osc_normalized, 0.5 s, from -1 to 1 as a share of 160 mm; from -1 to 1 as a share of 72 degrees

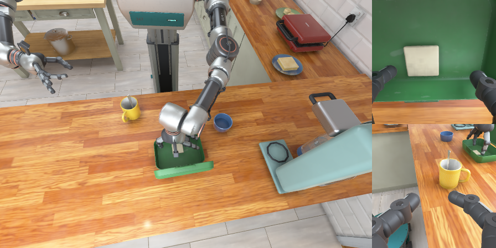R 435 -373 207, 8 95 -31, 100 -6 7, 34, tips 0 -26 145, 23 103 129, 0 25 147, -23 103 129. L 708 82 50, -1 0 -100, 5 -100 0, 89, tips 0 54 145, 23 -102 129, 0 -53 146, -23 -102 129. Base. Camera 1001 94 742, -50 6 -86, 3 100 5

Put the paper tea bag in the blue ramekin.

[0.000, 0.000, 0.000, 0.000, 0.000, 0.000, 0.46, 0.000, 0.000, 0.000, 0.000, 0.000, 0.000, 0.000, 0.000, 0.000, 0.000, 0.000, 0.000, -0.006, -0.005, -0.163, -0.002, -0.004, 0.000, -0.29, 0.000, -0.026, 0.000, 0.000, 0.007, 0.007, 0.000, 0.037, -0.004, 0.000, 0.007, 0.007, 0.000, 0.000, 0.000]
